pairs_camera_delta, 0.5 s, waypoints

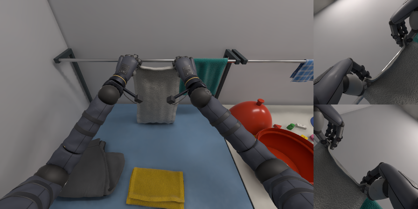R 89 -176 620, -10 -33 94, -31 -88 -35, 0, tips 16 41 124, 22 53 126, 5 51 125, -13 47 122, -27 49 109. L -89 -180 620, 16 -32 93, -34 87 36, 0, tips 16 -43 123, 24 -55 125, 5 -53 124, -12 -49 121, -28 -50 109. Base. Head 0 42. Camera 1493, 0 -74 -67

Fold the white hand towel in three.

R: position x=+0 y=-2 z=-2 thumb thumb_x=+3 thumb_y=+32 thumb_z=-17 index index_x=-3 index_y=-19 index_z=-9 middle middle_x=+0 middle_y=-9 middle_z=-6 | L: position x=+0 y=+0 z=-1 rotation rx=+0.1 ry=+0.0 rz=+0.0 grip=+1 thumb thumb_x=+3 thumb_y=-29 thumb_z=-16 index index_x=-5 index_y=+18 index_z=-9 middle middle_x=+0 middle_y=+7 middle_z=-4 ring ring_x=+0 ring_y=+0 ring_z=+0 little little_x=+0 little_y=+0 little_z=+0 | base forward=+0 left=+0 turn_left=+0.0
